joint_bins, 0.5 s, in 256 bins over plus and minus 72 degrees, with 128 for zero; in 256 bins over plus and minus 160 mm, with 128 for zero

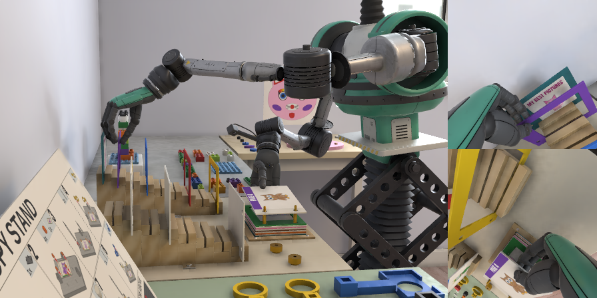R joints 11 20 -43 120 36 -65 141, 358 111 75, 14 98 -13, 16 -15 -97, 0, tips 16 41 124, 20 55 125, 5 53 125, -12 51 122, -27 51 109. L joints 87 23 -81 72 41 -62 57, 701 70 195, 18 0 -98, -98 0 -18, 5, tips 15 -38 125, 21 -57 125, 4 -58 125, -12 -56 122, -28 -59 109. Torso joints 246. Base. Camera 664 1334 391, -17 -97 -17, -99 17 1

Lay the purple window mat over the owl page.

131 126 125 128 121 121 131 1 128 128 128 128 128 128 128 128 128 128 128 128 128 128 128 128 128 128 128 128 128 128 0 129 121 126 128 131 127 129 130 128 128 129 128 129 133 128 128 128 128 128
